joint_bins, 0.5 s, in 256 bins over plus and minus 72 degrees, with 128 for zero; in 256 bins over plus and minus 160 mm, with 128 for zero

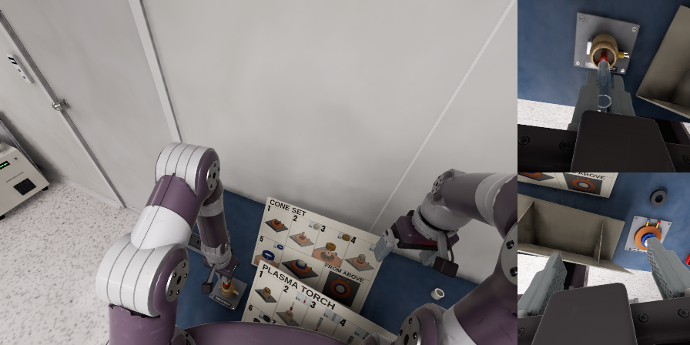R joints 26 2 -4 132 0 50 -26, 297 -305 406, 0 0 -100, 0 -100 0, 94. L joints -10 32 27 124 1 -4 -12, 319 144 148, 1 0 -100, -36 -93 0, 15. Torso joints 885. Base. Camera 24 6 915, 72 6 -70, 8 -100 0

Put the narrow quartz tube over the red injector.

128 128 128 128 128 128 128 255 128 132 130 125 128 125 128 0 128 128 128 128
